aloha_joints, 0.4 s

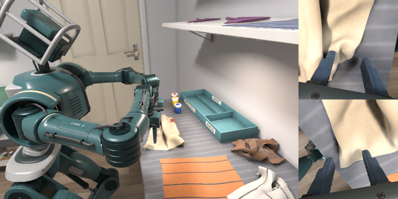R joints 88 36 -88 114 89 -91 8, 396 -104 36, 0 1 -100, 94 -34 0, 47. L joints 81 20 -79 97 82 -99 -29, 439 34 34, 0 0 -100, -97 25 0, 44. Torso joints 267. Base. Camera 345 -774 498, 9 92 -39, 99 -13 -7
[1.409, 0.348, -1.375, 1.692, 1.433, -1.726, -0.506, 0.40, 1.539, 0.627, -1.527, 1.985, 1.556, -1.595, 0.136, 0.43, 0.267, 0.000, 0.000, 0.000]

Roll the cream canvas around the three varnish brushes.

[1.373, 0.342, -1.398, 1.685, 1.394, -1.692, -0.507, 0.40, 1.499, 0.620, -1.552, 1.978, 1.507, -1.564, 0.134, 0.43, 0.267, 0.000, 0.000, 0.000]
